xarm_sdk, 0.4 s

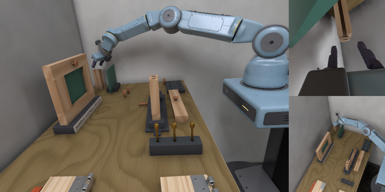R 840 -303 151, 57 -33 -75, 50 87 0, 48. Base. Camera 487 703 328, 10 -92 -37, -99 -7 -9
arm.set_servo_cartesian([839.9, -303.2, 151.4, -179.8, 41.5, 150.1])
arm.set_gripper_position(569)
base.move(0.0, 0.0, 0.0)

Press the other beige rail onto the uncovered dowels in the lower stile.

arm.set_servo_cartesian([853.6, -303.4, 119.7, -179.8, 41.5, 150.6])
base.move(0.0, -0.1, 0.0)
